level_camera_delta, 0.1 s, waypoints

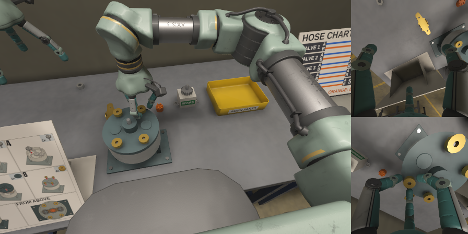R -106 400 347, 0 100 0, -91 0 -42, 36, tips 0 -26 146, 22 13 147, -22 13 147. L -378 262 390, 0 100 0, 98 0 18, 142, tips 0 82 147, 71 -41 147, -71 -41 147. Camera 570, 0 79 61, 100 0 0

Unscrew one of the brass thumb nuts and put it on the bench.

R500500500500501501498t500502500i498499500m502499500 L500500500500500500500
